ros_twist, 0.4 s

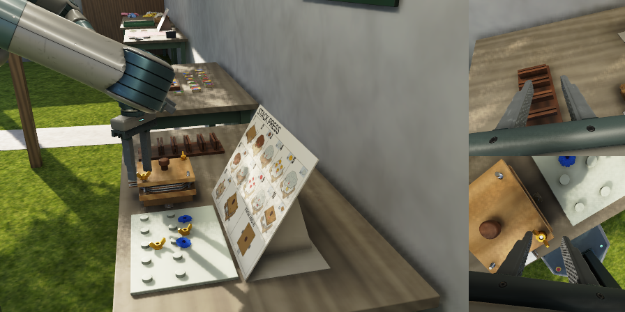R 419 -2 108, 0 0 -100, -66 -75 0, 52. L 540 356 184, 76 -7 -64, -9 -100 -1, 50. Base. Camera 451 -1146 596, 19 91 -37, 98 -21 -2

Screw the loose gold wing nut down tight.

right_twist: {linear: {x: -0.020, y: -0.080, z: -0.001}, angular: {x: 0.00, y: 0.01, z: 0.30}}
right_gripper: {position: 0.052}
left_twist: {linear: {x: 0.001, y: 0.000, z: 0.000}, angular: {x: 0.00, y: 0.00, z: 0.00}}
left_gripper: {position: 0.050}
cmd_vel: {linear: {x: 0.000, y: 0.000}, angular: {z: 0.000}}
